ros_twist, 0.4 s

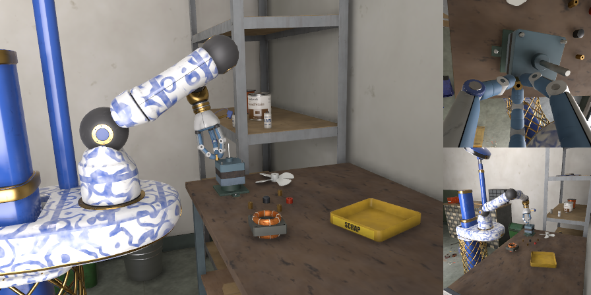R 390 284 118, 21 -21 -95, -37 -92 12, 8, tips 0 -11 145, 11 6 147, -10 6 145. Base. Camera 117 -959 420, 22 95 -21, 97 -24 -5

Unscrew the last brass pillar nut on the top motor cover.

twist: {linear: {x: 0.000, y: 0.001, z: 0.001}, angular: {x: 0.00, y: -0.02, z: -0.02}}
gripper: {position: 0.010}
thumb: {thumb_x: 0.000, thumb_y: -0.025, thumb_z: 0.011}
index: {index_x: 0.046, index_y: 0.032, index_z: 0.030}
middle: {middle_x: -0.032, middle_y: 0.021, middle_z: 0.017}
cmd_vel: {linear: {x: 0.000, y: 0.000}, angular: {z: 0.000}}
